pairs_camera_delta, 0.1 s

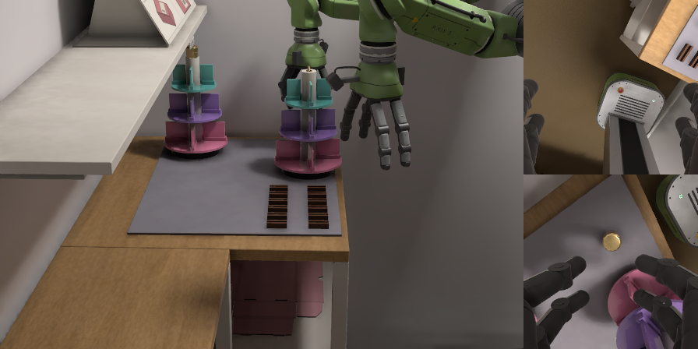R 105 -170 2009, 0 94 34, 84 18 -51, 44, tips 18 -29 146, 18 30 146, -18 30 146, -18 -30 146. L 191 -49 1423, 1 93 38, -36 -35 87, 126, tips 18 74 147, 18 -74 147, -18 -74 147, -18 74 147. Base. Camera 721, -1 -93 -37

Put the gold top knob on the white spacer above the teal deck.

R: position x=+2 y=+46 z=+13 rotation rx=+1.7 ry=-7.7 rz=-3.4 grip=+1 thumb thumb_x=+0 thumb_y=+0 thumb_z=+0 index index_x=+0 index_y=+0 index_z=+0 middle middle_x=+0 middle_y=+0 middle_z=+0 ring ring_x=+0 ring_y=+0 ring_z=+0 | L: position x=+0 y=+0 z=+0 | base forward=+0 left=+0 turn_left=+0.0
